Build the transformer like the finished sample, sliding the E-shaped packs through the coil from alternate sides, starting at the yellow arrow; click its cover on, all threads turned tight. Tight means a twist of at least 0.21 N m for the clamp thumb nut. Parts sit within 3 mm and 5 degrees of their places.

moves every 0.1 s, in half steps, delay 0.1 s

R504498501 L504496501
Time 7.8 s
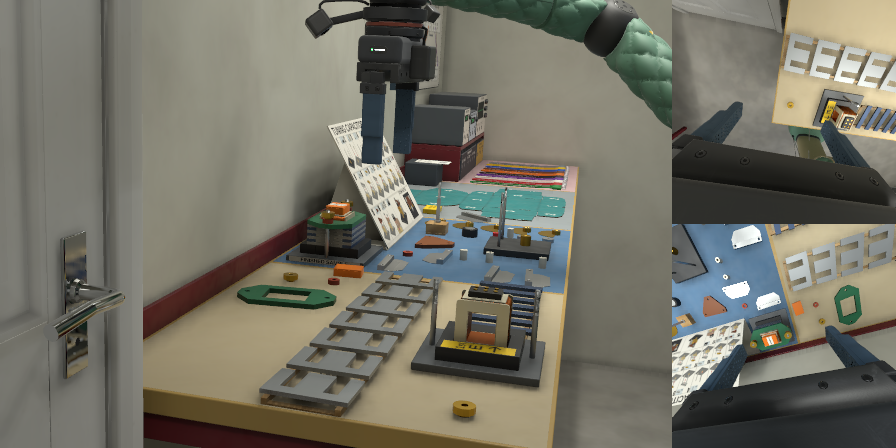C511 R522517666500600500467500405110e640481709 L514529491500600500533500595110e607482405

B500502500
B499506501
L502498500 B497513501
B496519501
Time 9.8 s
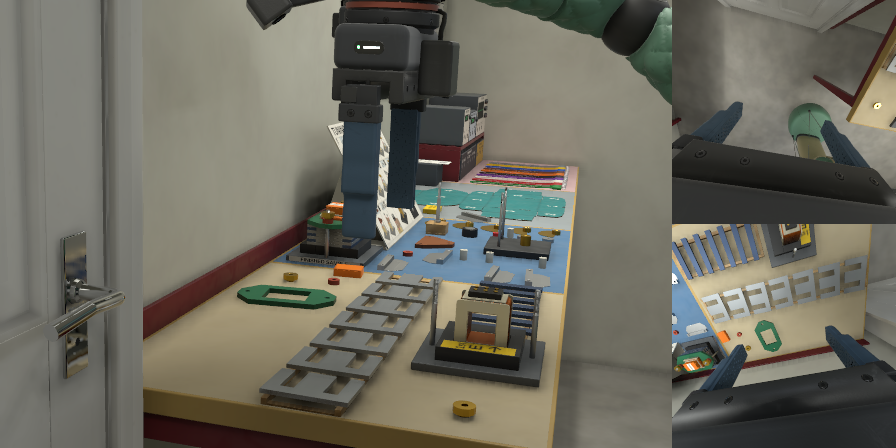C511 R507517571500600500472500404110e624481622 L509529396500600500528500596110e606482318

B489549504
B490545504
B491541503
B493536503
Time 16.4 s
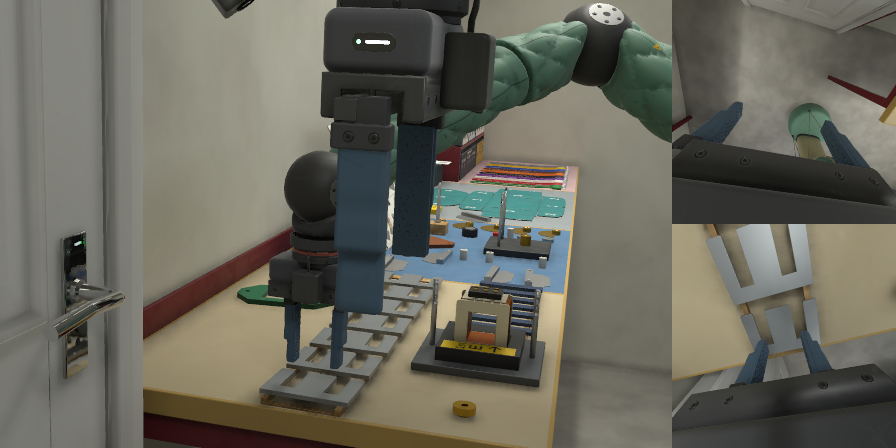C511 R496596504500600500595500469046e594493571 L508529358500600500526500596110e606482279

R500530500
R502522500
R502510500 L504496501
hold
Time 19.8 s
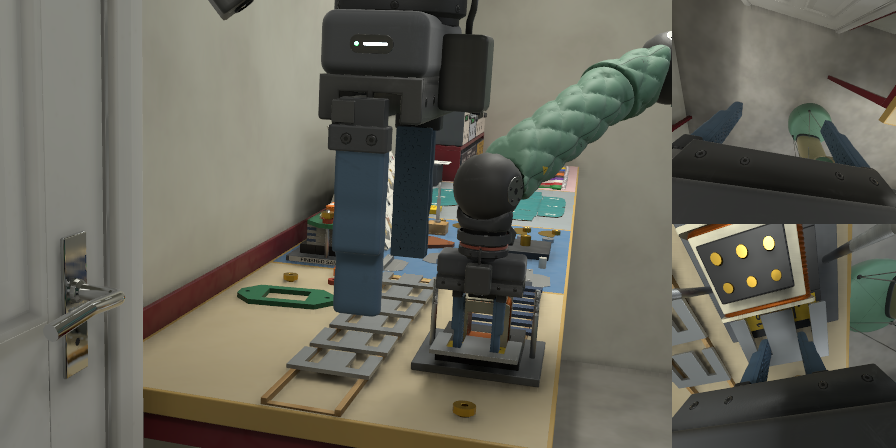C511 R549596524500600500596500473037e636500607 L508529358500600500526500596110e606482278

hold
hold
hold
R503500506e490514502
R504504510502498500500e494524511
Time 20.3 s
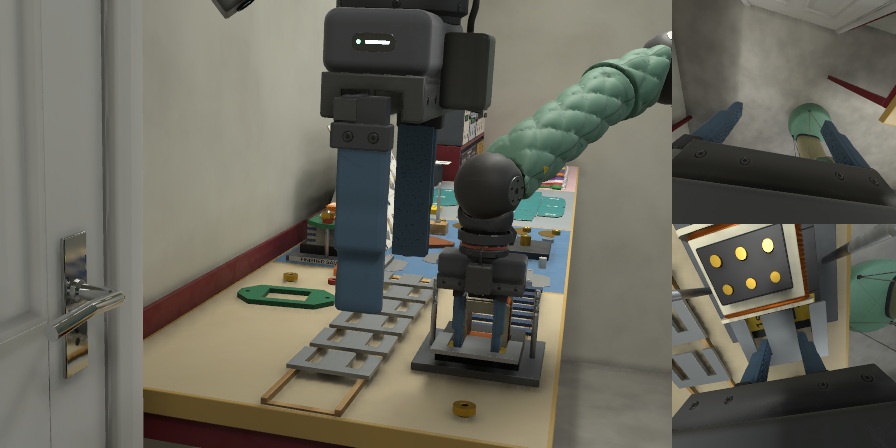C511 R549595524500600500596500473037e636500607 L508529359500600500526500596110e606482278

R504506513e494532515
R504502513e498530514
R506498513
R507498515
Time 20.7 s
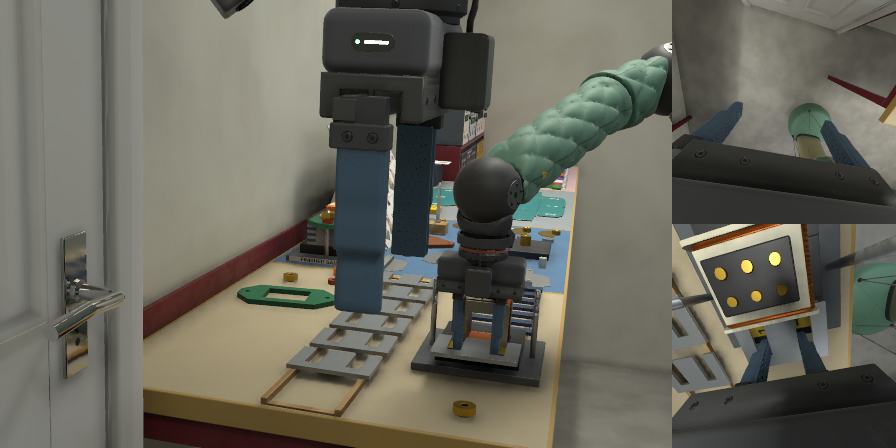C511 R549597526500600501596500474037e637505610 L508529359500600500526500596110e606482279

R510496523
R511496531
R512496532
R511496529e515528518
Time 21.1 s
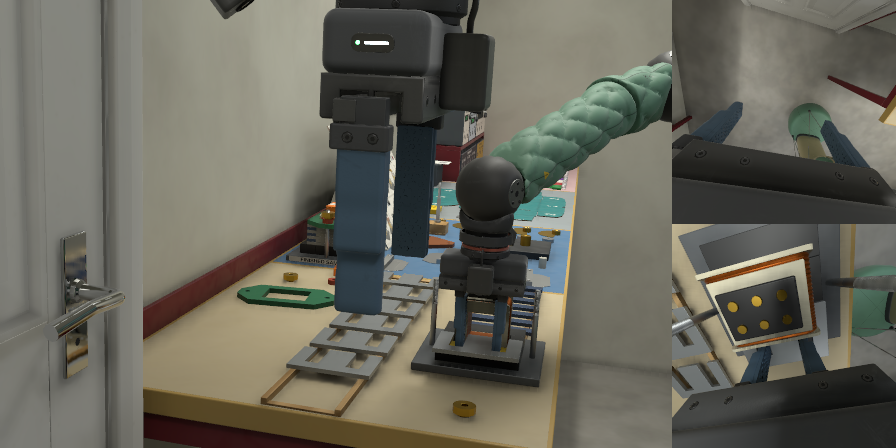C511 R551597531500600500597500474037e641508612 L508529358500600500526500596110e606482278

R507496517
hold
hold
R502496500
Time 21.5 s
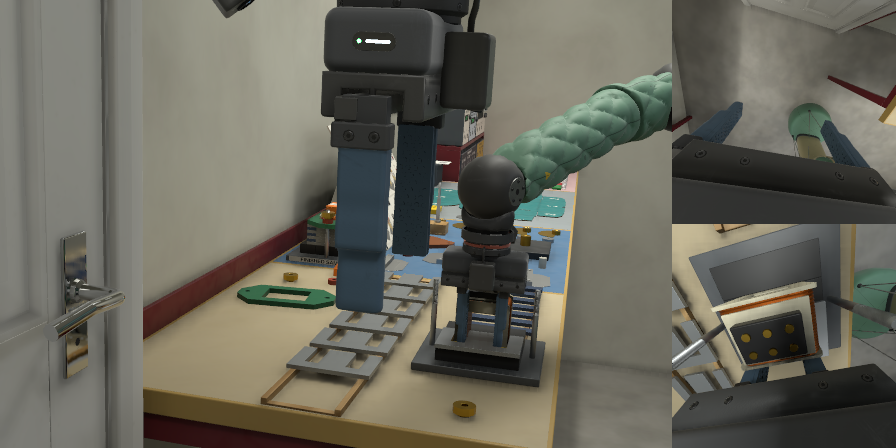C511 R552597535500600500596500474037e644512615 L508529359500600500526500597110e606482279

R502498502500500502510
R502498502500500502508
hold
hold
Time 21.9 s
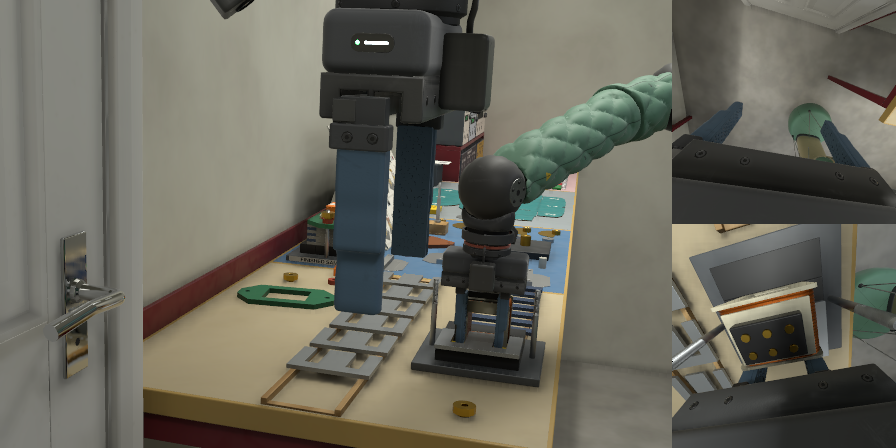C511 R551597535500600501596501474045e644512615 L508529359500600500526500596110e606482279

R502496500
R502486500
R502476498
R497480482
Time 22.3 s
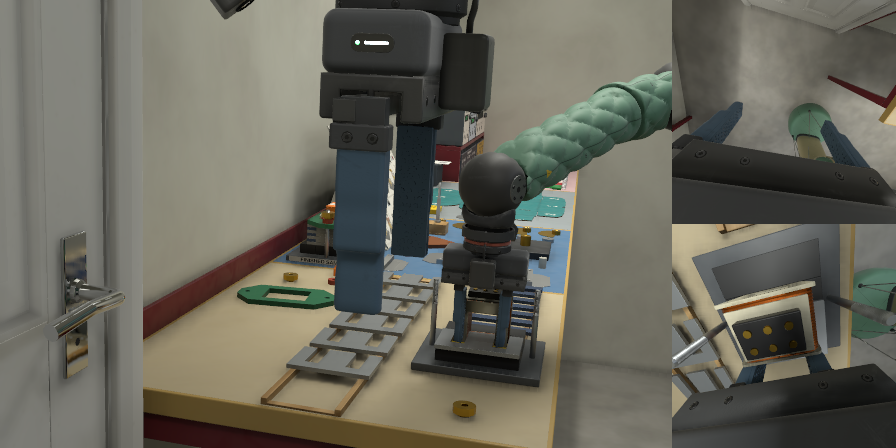C511 R551596535500600501596501474045e645511615 L508529359500600500526500596110e606482279

R492490465
R487498447
R484504444e440480470
R489512461e454488478
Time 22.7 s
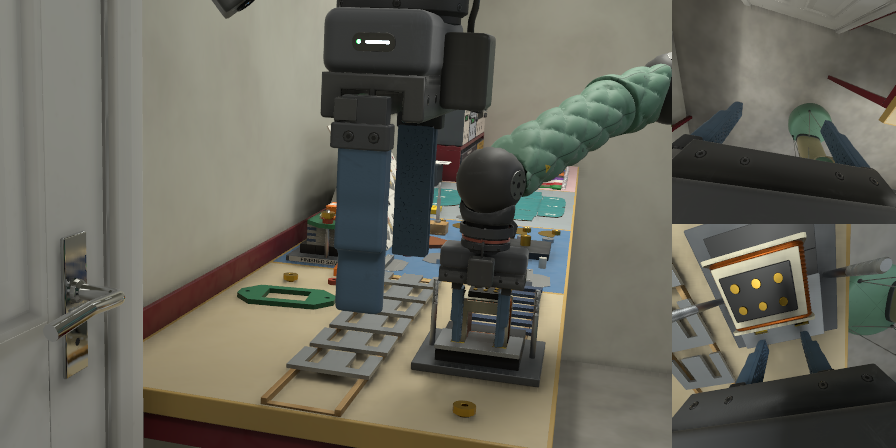C511 R549594526500600501597501474045e639508612 L508529359500600500526500597110e606482279

R498516486e474502490
R508512511e496512503
R510502525
R511498531
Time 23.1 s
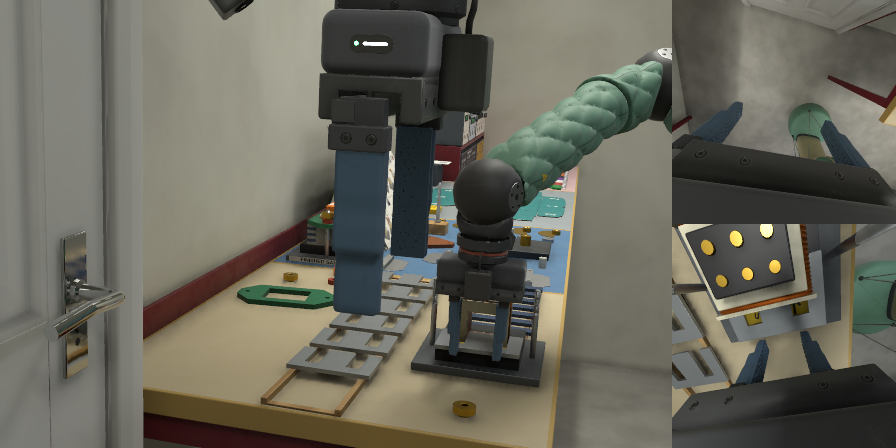C511 R549597524500600501596500474045e635507609 L508529359500600500526500596110e606482279

R511496531
R508498525
R507498519
hold
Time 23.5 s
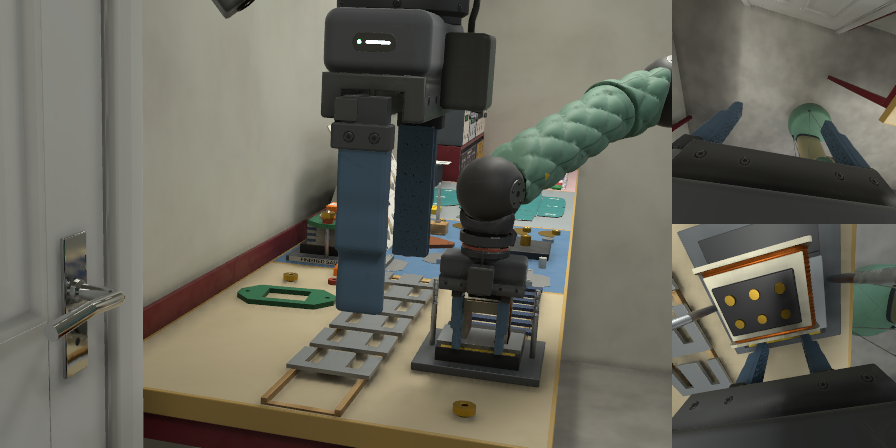C511 R550597529500600501596501474045e640510613 L508529358500600500526500597110e606482278

R503498506
hold
hold
R501490496
R501482492
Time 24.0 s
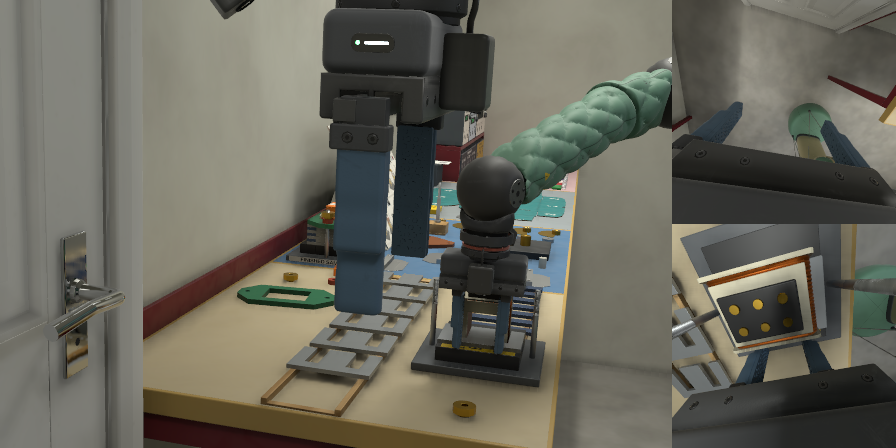C511 R550597530500600501596501474045e641510613 L508529358500600500526500597110e606482279

R501474494
R502466498
R505446505500494500500e510482496
R510428512500488500500e520480499
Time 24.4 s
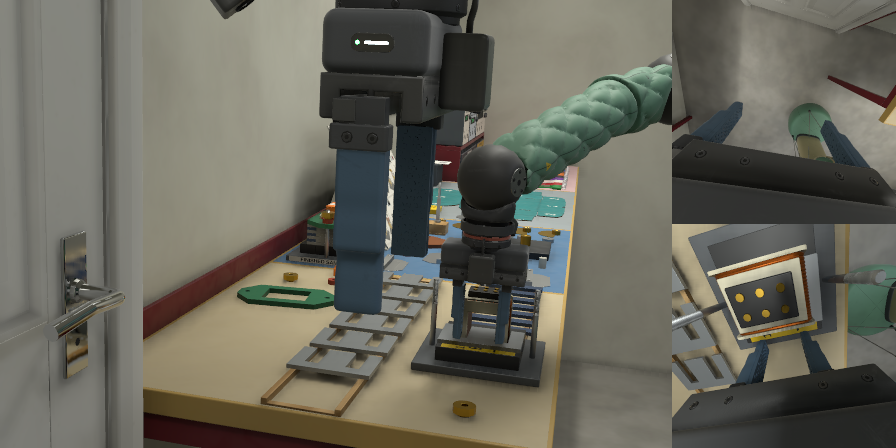C511 R550592529499600501596501474045e641508613 L508529359500600500526500596110e606482279

R519424525500474500500e534494508
R529432540500458500495e546512519
R538450558500440500500e560530528
R549472573500426500500e569548535
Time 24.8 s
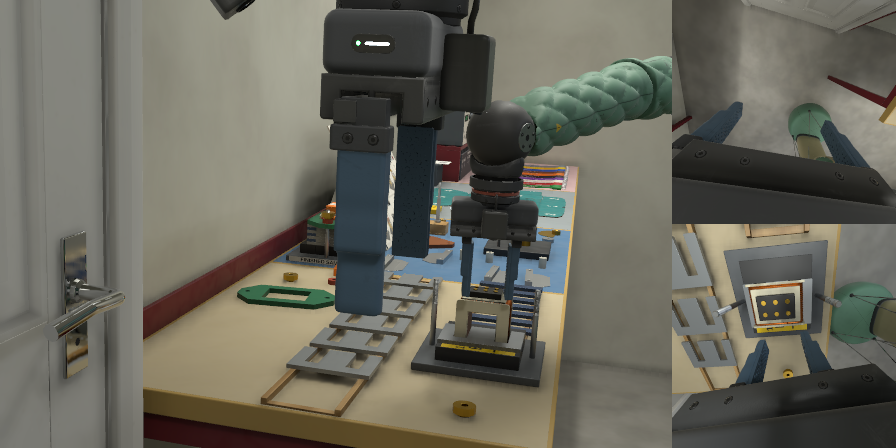C511 R553577534499600501600501493045e650507615 L508529358500600500526500596110e606482278

R554492580500416500500e575562538
R557506582500412500500e575568534
R557520582500410500500e574574530
R555528582500412500492e575574526
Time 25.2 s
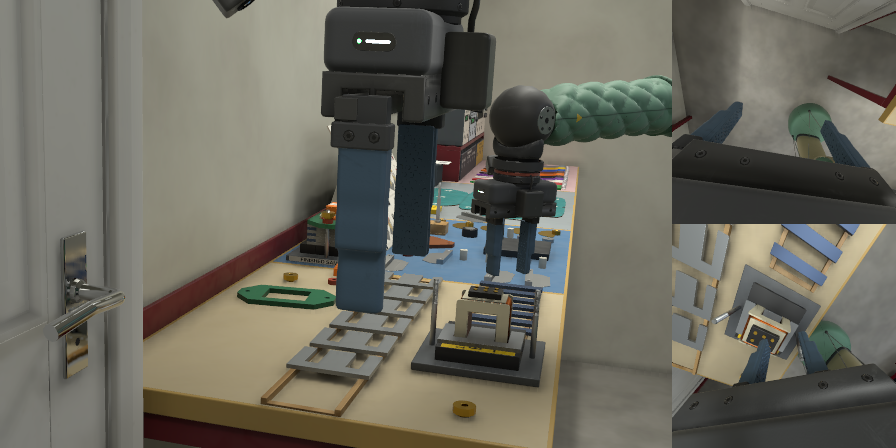C511 R562575548499600500591501541040e667519623 L508529359500600500526500596110e606482279

R549536575502420500500
R546542565502426500500
R534548547502446500500
R521550529500466500500
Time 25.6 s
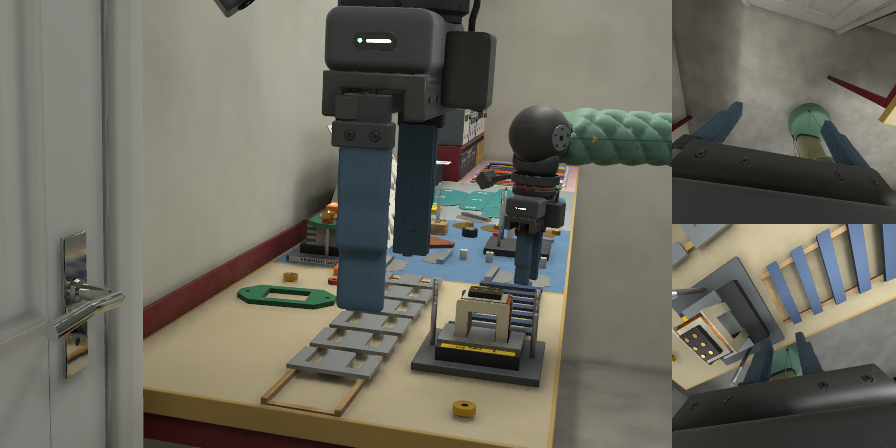C511 R574583566499600500544501590032e684536628 L508529359500600500526500597110e606482279

R511542514500482500500
R505532503
R502516500
hold
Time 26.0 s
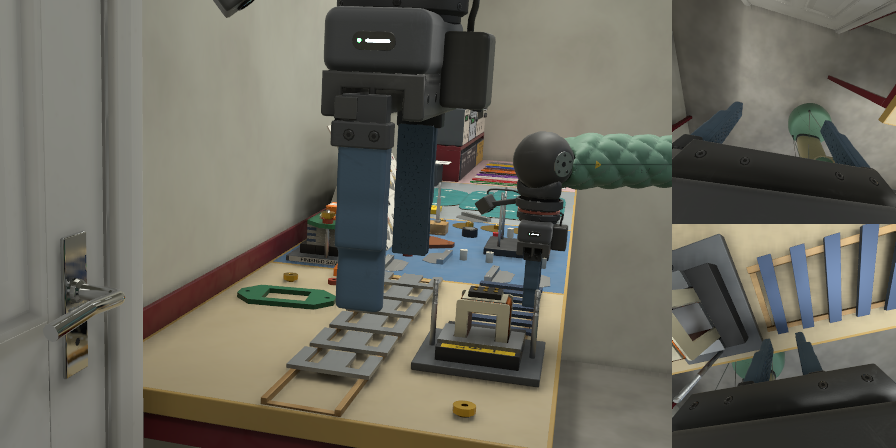C511 R576592571499600499529501596032e689542629 L508529359500600500526500597110e606482279

hold
hold
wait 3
R501496496
hold
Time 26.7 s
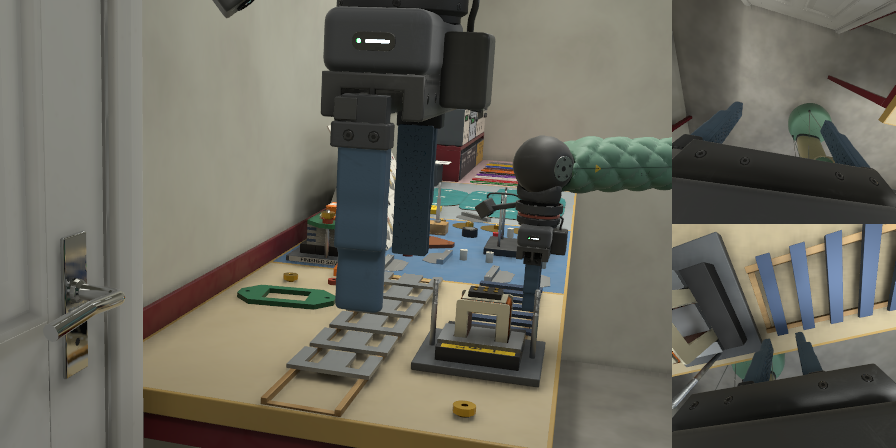C511 R576593571499600500529501596032e689542629 L508529359500600500526500596110e606482279

hold
hold
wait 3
R502510498
R500522498e490494500
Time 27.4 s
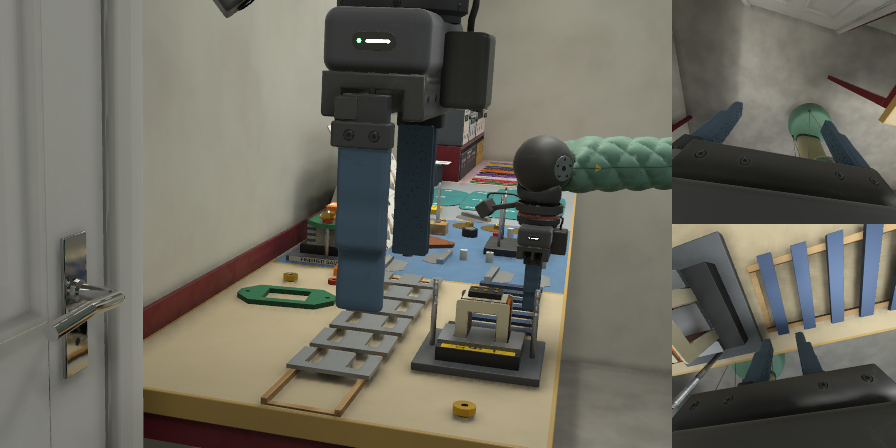C511 R576593570499600500529501596032e688542629 L508529359500600500526500596110e606482279

R499534496
R499534496
R502532498
R502520500500500500500
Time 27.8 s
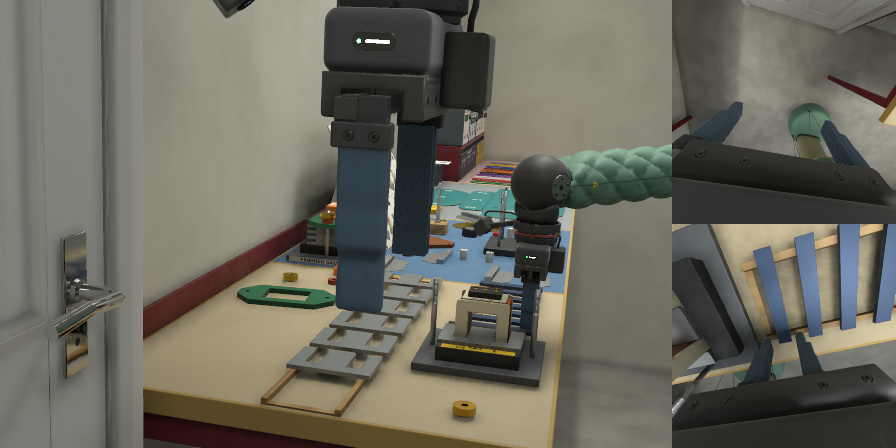C511 R576601570500600500529501596032e688543630 L508529359500600500526500596110e606482279

R502512500
hold
hold
R502496498500500500467
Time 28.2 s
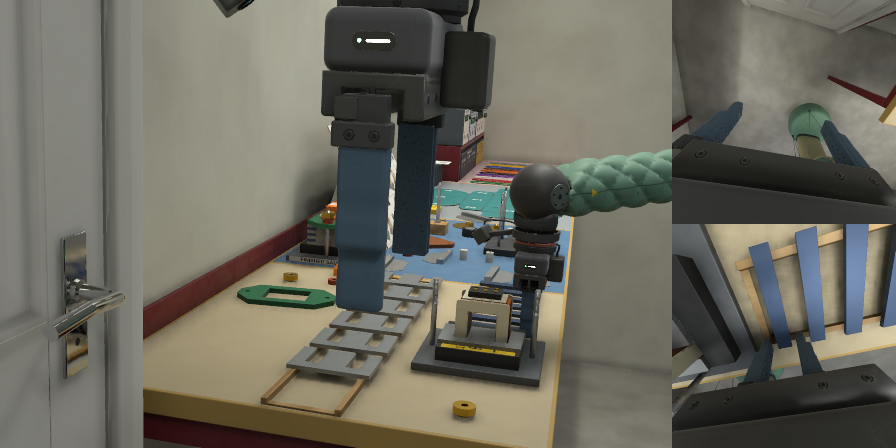C511 R576603570500600500529501596032e688544630 L508529359500600500526500596110e606482279

hold
R502496500
hold
hold
hold
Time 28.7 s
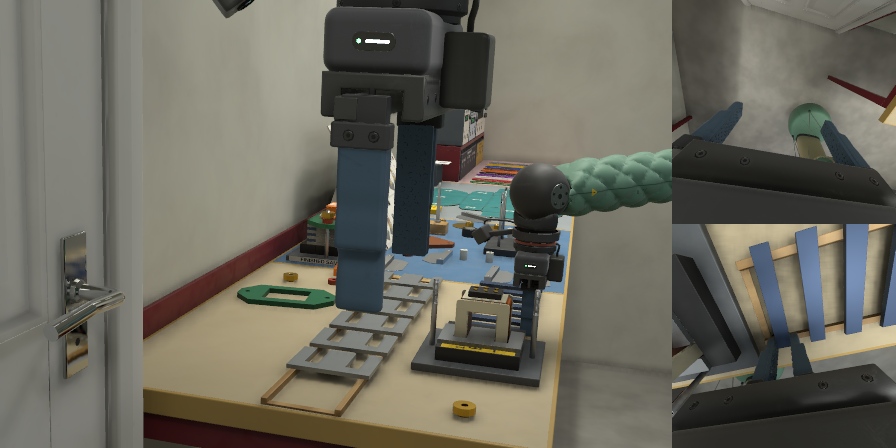C511 R576603570500600499529501596018e687544630 L508529359500600500526500596110e606482279

R502482498
R501466496
R495448483
R488438464500498498500
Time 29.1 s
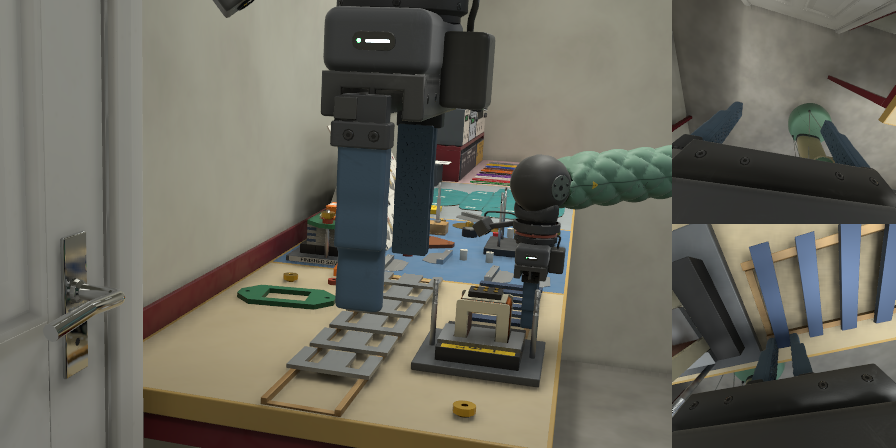C511 R576599569500600499529501596018e687543630 L508529359500600500526500596110e606482279

R478436443500496498500
R474446429500496498500
R477468435500498498500
R483488448500498498500
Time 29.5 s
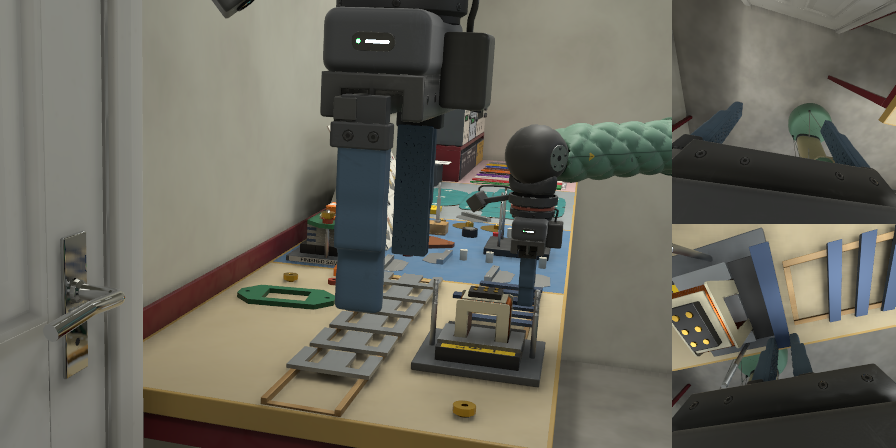C511 R571588557501600499527500596018e677534628 L508529359500600500526500597110e606482279

R493508469e464478492
R498520486
R501514496498500500500
R502504500
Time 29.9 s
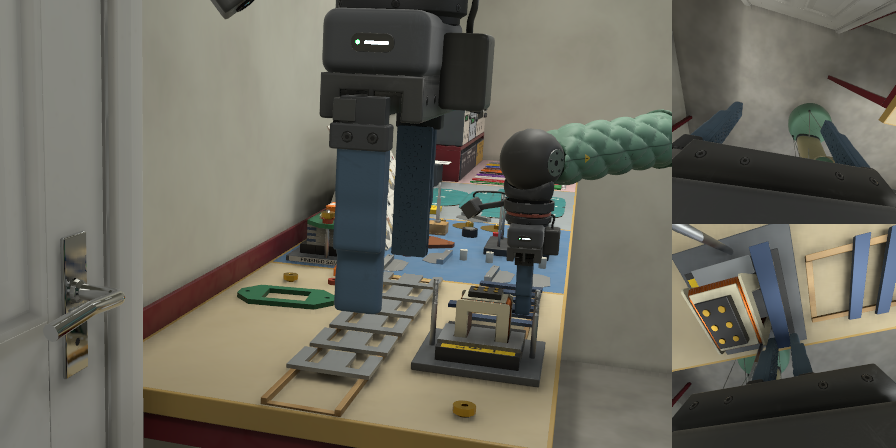C511 R569590551503600499527500596018e670530626 L508529359500600500526500596110e606482279

hold
hold
hold
R502510498502500502500
R499522496
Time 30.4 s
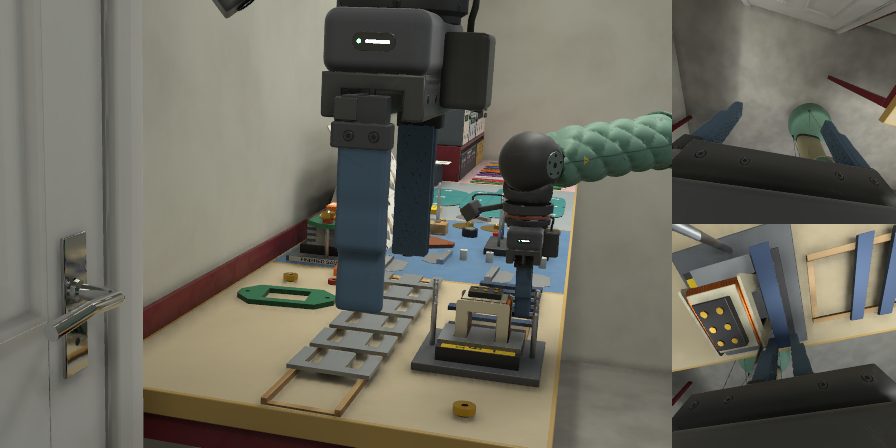C511 R569590551503600499526501596018e670530626 L508529359500600500526500597110e606482279

R499524494
R499518496
R501508496
R501500496
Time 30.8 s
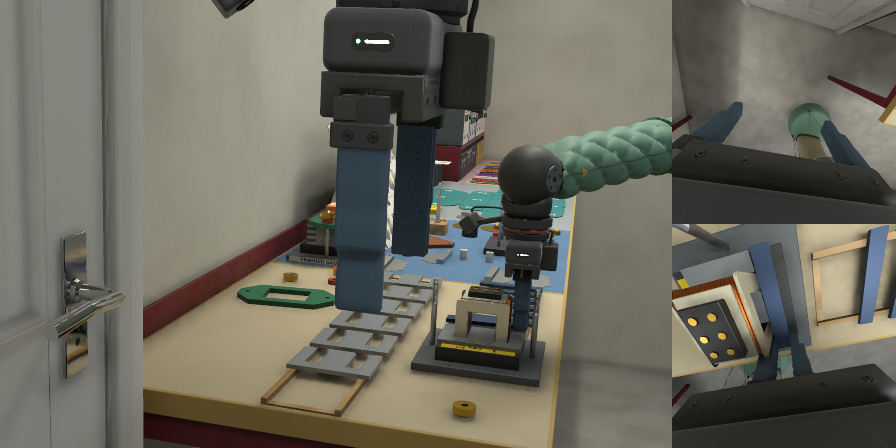C511 R569595551502600500526500596018e668531627 L508529359500600500526500596110e606482279

R501496496
R502498498500500500510
R502498500500500500507
hold
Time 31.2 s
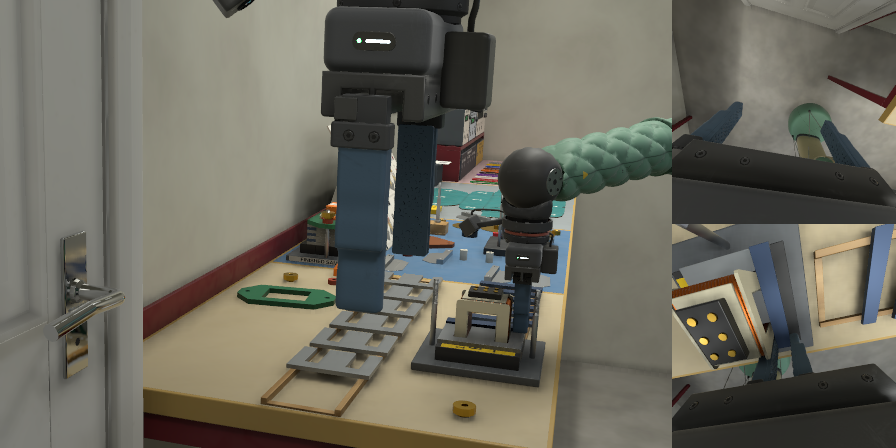C511 R569596550502600500526500596018e668531627 L508529359500600500526500596110e606482279

hold
hold
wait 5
R502484500
R502470500
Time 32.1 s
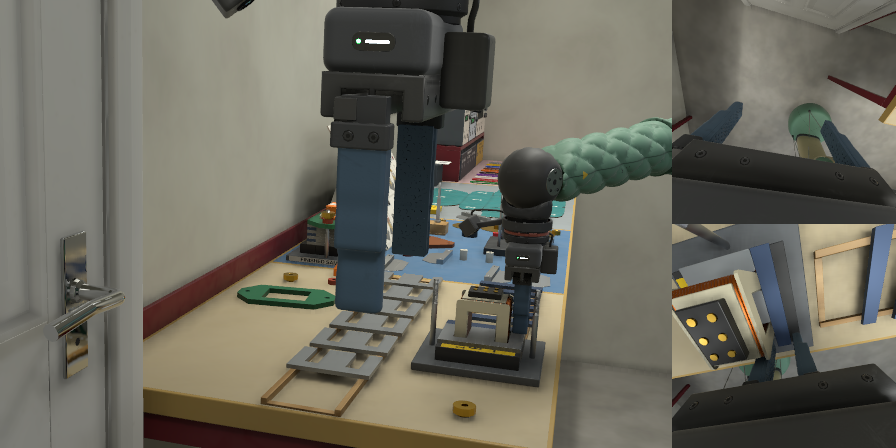C511 R569596550502600500526500596025e668531627 L508529359500600500526500596110e606482279

R500448500
R498428498500504500500e492470491
R487404496500510500500e485454486
R478394492500516500500e473448482
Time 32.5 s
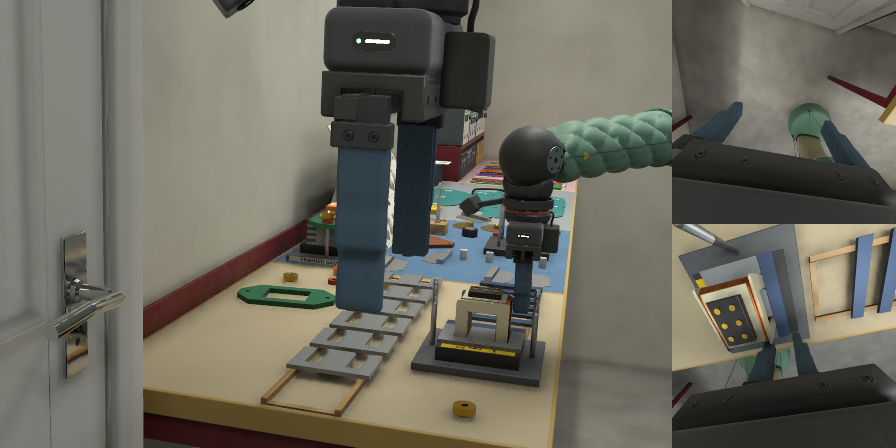C511 R568586550502600499527500596025e668528626 L508529359500600500526500597110e606482279

R461406484502528500500e454444478
R444426479502540500507e436440470
R422454473502552500500e419440463
R405476468502564502514e405442457
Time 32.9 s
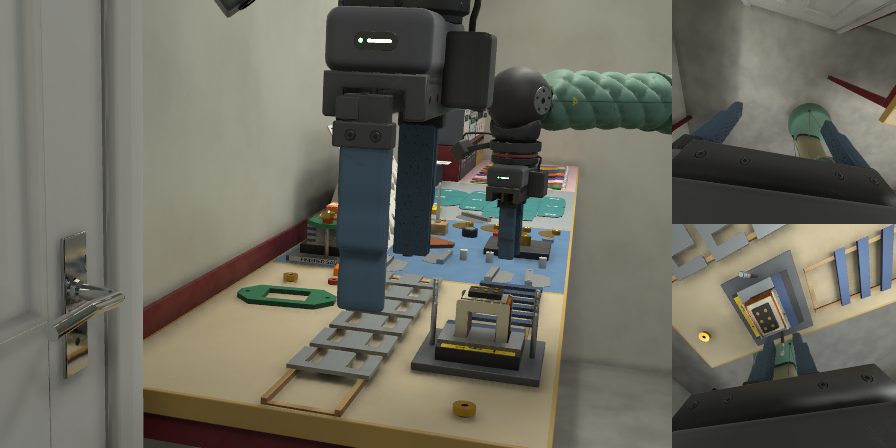C511 R560567547502600500546499589025e661516621 L508529359500600500526500597110e606482279

R394500463502572502500e394448451
R392518464502576502500e392458448
R392532464500576502500e391468446
R395542465501572504507e393478443
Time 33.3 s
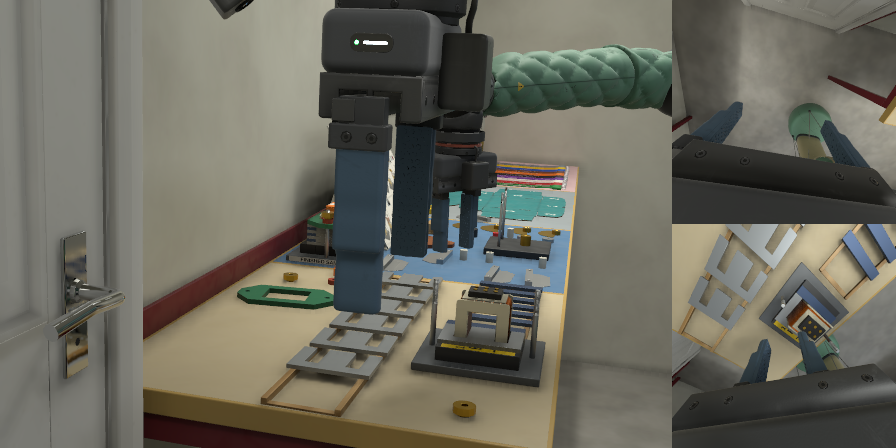C511 R538566539502600500584498555039e641505611 L508529359500600500526500596110e606482279

R397548467503570504500e393488443
R401556468500570502500e395496441
R410560471500564502500
R425560476500554502500
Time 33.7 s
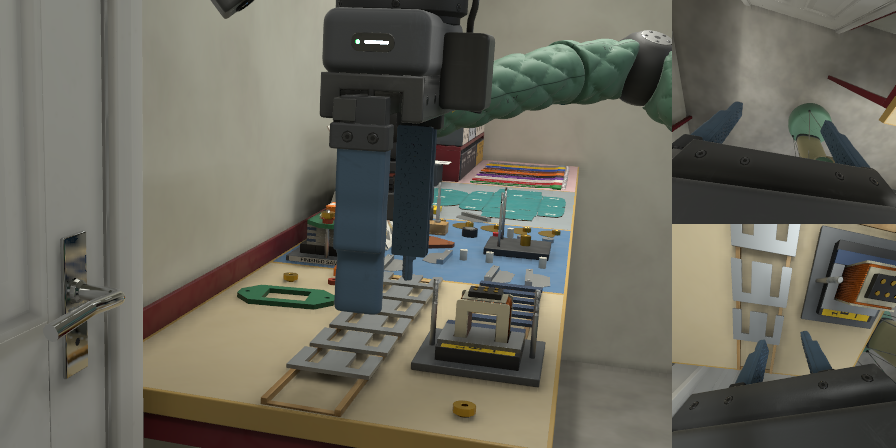C511 R515576531502600500600498504046e620500599 L508529359500600500526500596110e606482279

R446558483500538502500
R466556490500526502500
R485546496
R496532501500504502500
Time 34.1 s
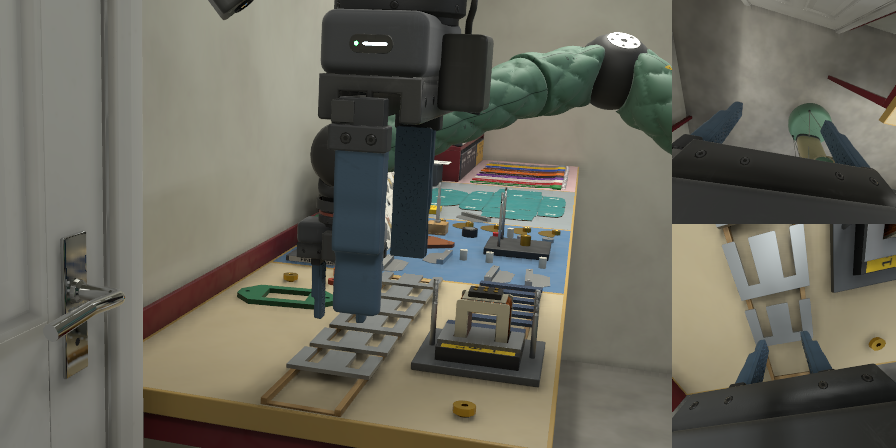C511 R503589526501600501597499474046e607503591 L508529359500600500526500596110e606482279

R502516502
hold
hold
hold
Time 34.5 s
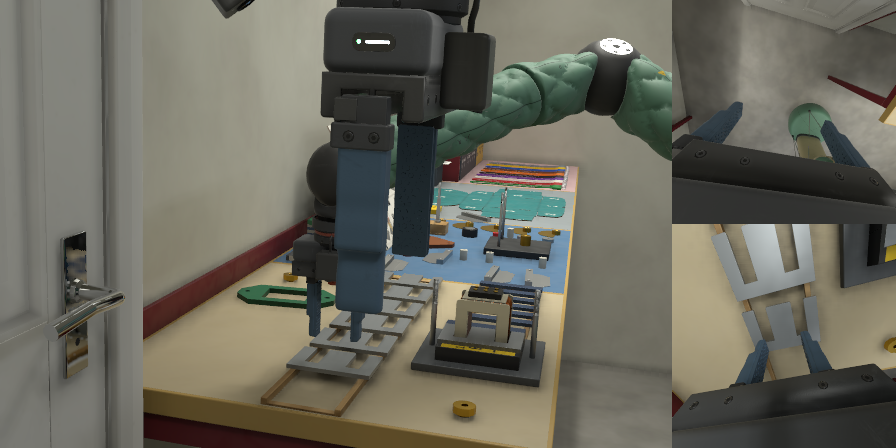C511 R502594526501600501596499472046e606505591 L508529359500600500526500596110e607482278

hold
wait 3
R503498504
hold
hold
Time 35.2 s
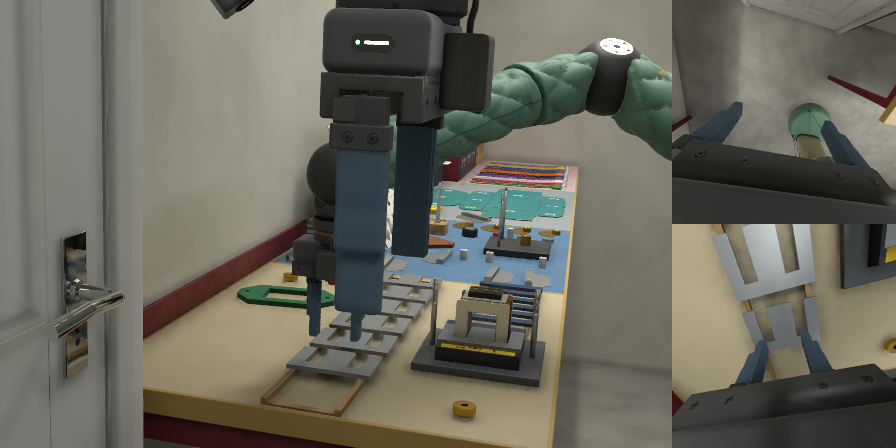C511 R502594527501600501596500472046e606505591 L508529359500600500526500596110e606482278

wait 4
R504508501
R504522499
R502532500498502502500
R502534500
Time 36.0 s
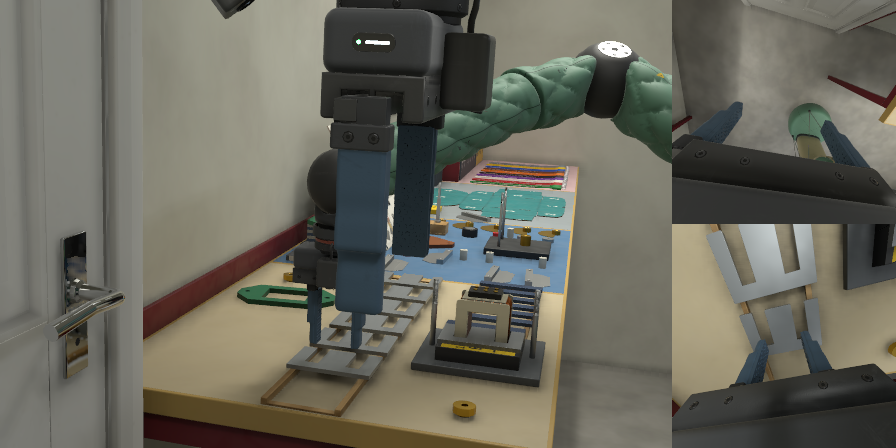C511 R502597526501600501596500472046e605506591 L508529359500600500526500596110e606482278

R504530501
R504524501e483512493
R502512500
hold
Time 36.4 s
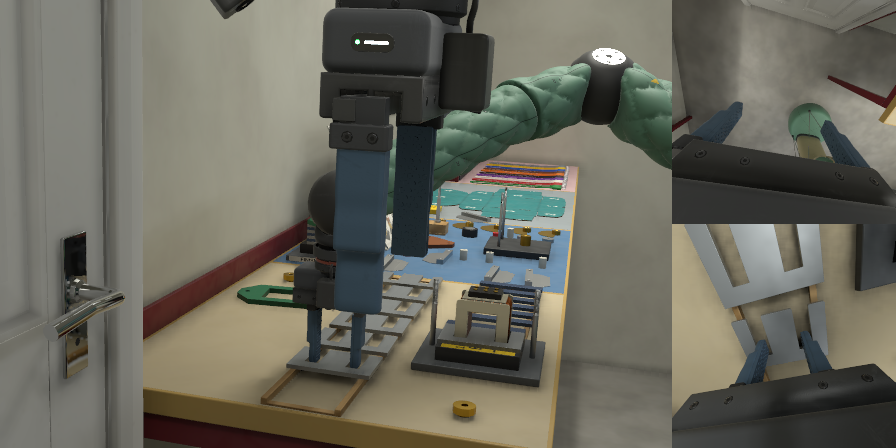C511 R502604526500600500596500471046e604508592 L508529359500600500526500596110e606482278

hold
R503496504500500500460
R503496504500500500460
R502498502500500500460
